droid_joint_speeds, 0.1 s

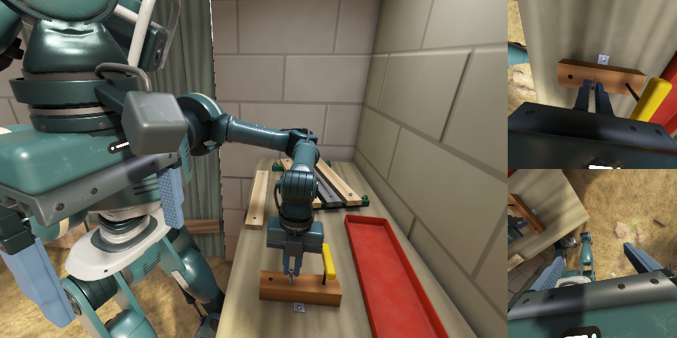R joints 126 61 -86 118 -56 112 -116, 320 -252 1161, 0 0 -100, 0 -100 0, 110. L joints 78 23 -84 104 -100 94 5, 408 39 897, 0 0 -100, 97 25 0, 12. Torso joints 372. Base. Camera 496 -360 1322, -38 83 -41, 91 42 0

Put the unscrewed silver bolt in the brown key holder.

[0.00, 0.00, 0.00, 0.00, 0.00, 0.00, 0.00, 0.00, -0.07, 0.00, -0.06, -0.03, -0.08, -0.07, -0.02, 1.00, 0.000, 0.000, 0.000, 0.00]
